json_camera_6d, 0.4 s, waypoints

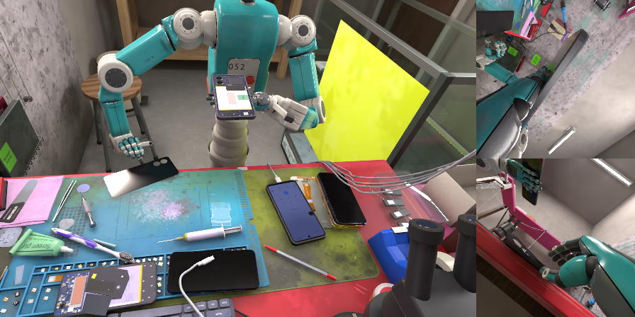R -247 -2 722, 53 72 -45, 18 -61 -77, 17, tips 10 18 82, 14 44 83, 3 44 83, -8 45 80, -18 46 72. L -1 -153 562, -38 -62 -69, 91 -38 -16, 19, tips 31 -70 49, 18 -96 63, 2 -101 67, -12 -96 64, -27 -80 56. Camera 1273, 10 -73 -68
{"right": {"position": [-0.247, -0.002, 0.722], "rotation": [0.830, -0.326, 0.452, 0.177, -0.614, -0.769], "gripper": 0.017, "thumb": [0.010, 0.018, 0.082], "index": [0.014, 0.044, 0.083], "middle": [0.003, 0.044, 0.083], "ring": [-0.008, 0.045, 0.080], "little": [-0.018, 0.046, 0.072]}, "left": {"position": [-0.001, -0.153, 0.562], "rotation": [0.161, 0.685, -0.710, 0.912, -0.378, -0.158], "gripper": 0.019, "thumb": [0.031, -0.070, 0.049], "index": [0.018, -0.096, 0.063], "middle": [0.002, -0.101, 0.067], "ring": [-0.012, -0.096, 0.064], "little": [-0.027, -0.080, 0.056]}}

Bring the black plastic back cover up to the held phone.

{"right": {"position": [-0.246, 0.006, 0.719], "rotation": [0.823, -0.326, 0.465, 0.098, -0.725, -0.682], "gripper": 0.017, "thumb": [0.010, 0.018, 0.082], "index": [0.014, 0.045, 0.083], "middle": [0.003, 0.044, 0.082], "ring": [-0.008, 0.046, 0.080], "little": [-0.018, 0.046, 0.072]}, "left": {"position": [-0.001, -0.154, 0.561], "rotation": [0.161, 0.685, -0.710, 0.913, -0.377, -0.157], "gripper": 0.019, "thumb": [0.032, -0.070, 0.049], "index": [0.018, -0.096, 0.063], "middle": [0.003, -0.101, 0.068], "ring": [-0.012, -0.096, 0.064], "little": [-0.027, -0.080, 0.057]}}
